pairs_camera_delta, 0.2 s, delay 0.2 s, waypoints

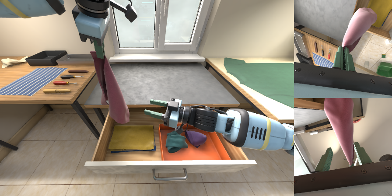R 14 38 420, -92 -18 35, -38 63 -68, 55. L -156 -151 331, -28 43 86, -3 89 -46, 3. Base. Head 0 43. Camera 613, 0 -73 -68

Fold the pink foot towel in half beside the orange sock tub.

R: position x=-6 y=+7 z=+0 rotation rx=+0.0 ry=-0.4 rz=-0.3 | L: position x=-1 y=-10 z=+0 rotation rx=+1.3 ry=+2.1 rz=+12.8 grip=-3 | base forward=+1 left=+0 turn_left=+0.0
